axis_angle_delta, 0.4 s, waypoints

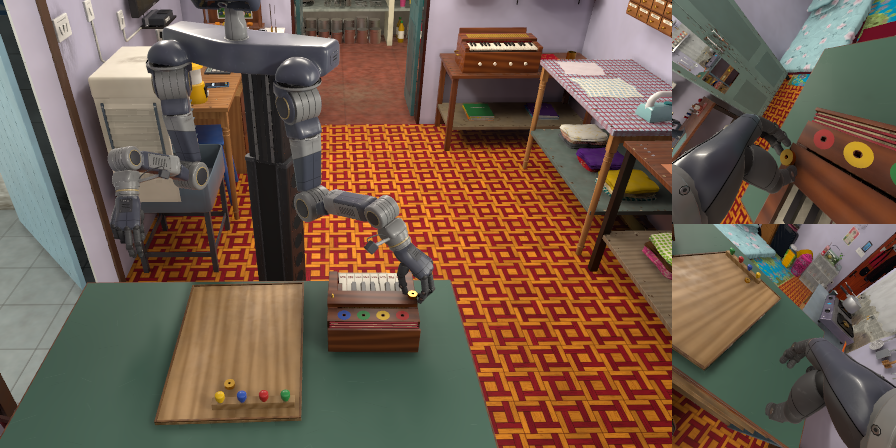R 440 -118 997, 0 0 -100, 86 50 0, 64, tips 15 7 125, 24 86 125, 6 86 125, -10 40 66, -22 39 59. L 271 622 936, 0 0 -100, -17 -99 0, 27, tips 15 -26 124, 23 -72 127, 6 -64 124, -10 -42 56, -22 -42 51. Base. Camera 1336 858 1890, -76 -32 -56, -39 92 0

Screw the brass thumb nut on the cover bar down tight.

right position: 0.0 0.0 0.0; gripper: 6.4; thumb: 0.0 0.0 0.0; index: 0.0 0.0 0.0; middle: 0.0 0.0 0.0; ring: 0.0 0.0 0.0; little: 0.0 0.0 0.0
left position: 0.1 -0.2 -0.2; rotation: -0.67 0.74 0.09 0.1; gripper: 3.5; thumb: 0.0 0.6 0.1; index: 0.1 0.2 -0.1; middle: 0.0 -0.6 0.1; ring: 0.0 0.2 0.8; little: 0.0 0.2 0.5
base: 0.0 0.0 0.0
